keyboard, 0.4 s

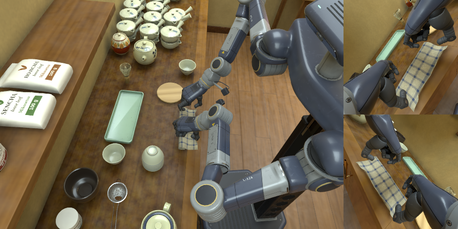R 105 909 741, -10 99 -5, -91 -11 -40, 30, tips 15 16 107, 16 78 107, 6 44 74, -10 40 66, -21 39 59. L 84 910 603, -5 100 -6, 88 1 -48, 29, tips 15 -16 107, 16 -78 108, 6 -44 74, -10 -40 66, -22 -39 59. Base. Camera 952, 2 79 62, 100 -3 0

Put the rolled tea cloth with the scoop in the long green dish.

R> r1 w1 x1 thumb 1 1 0 L> a8 r1 l2 x1 thumb 1 0 0
